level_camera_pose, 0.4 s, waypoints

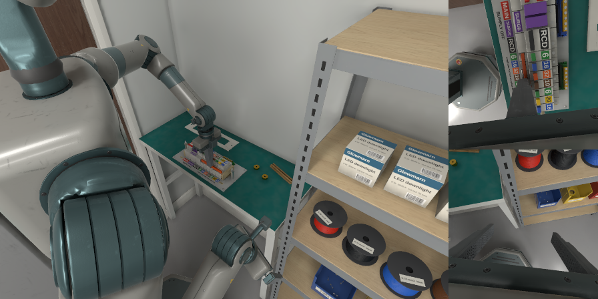R 82 751 367, 35 88 33, 51 12 -85, 128. L -104 815 845, 0 100 0, 66 0 75, 0. Base. Camera 883, -3 66 75, 100 5 0
R521688342535588533551512415128 L474704461500600500566500575000 B500500500

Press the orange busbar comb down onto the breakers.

R520688342535588533551512415128 L474706461500600500566500575000
